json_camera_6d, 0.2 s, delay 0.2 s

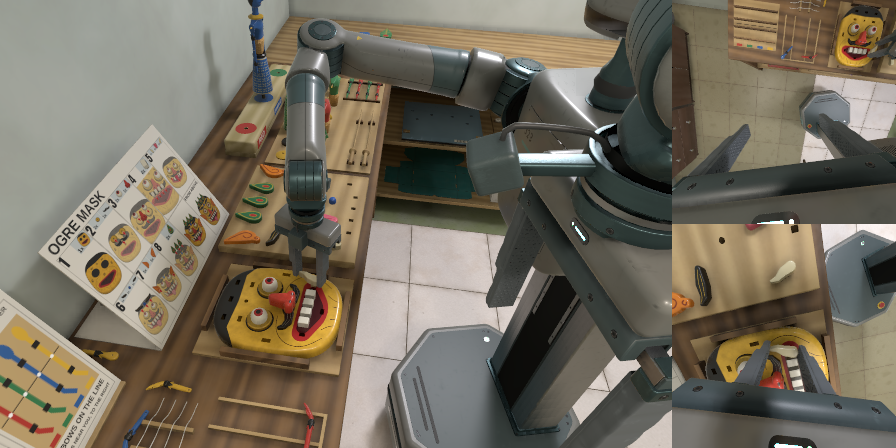R -59 111 980, -2 73 68, 86 36 -36, 51. L 161 113 363, -2 73 68, -11 -68 72, 128. Base. Camera 795, 2 -73 -68
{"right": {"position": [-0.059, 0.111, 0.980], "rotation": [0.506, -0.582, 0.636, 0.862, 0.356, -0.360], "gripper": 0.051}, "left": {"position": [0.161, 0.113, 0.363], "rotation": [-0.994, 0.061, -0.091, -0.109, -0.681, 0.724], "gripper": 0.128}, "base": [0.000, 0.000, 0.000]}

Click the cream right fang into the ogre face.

{"right": {"position": [-0.059, 0.117, 0.985], "rotation": [0.506, -0.582, 0.637, 0.862, 0.355, -0.360], "gripper": 0.041}, "left": {"position": [0.161, 0.113, 0.363], "rotation": [-0.994, 0.062, -0.091, -0.109, -0.681, 0.724], "gripper": 0.128}, "base": [0.000, 0.000, 0.000]}
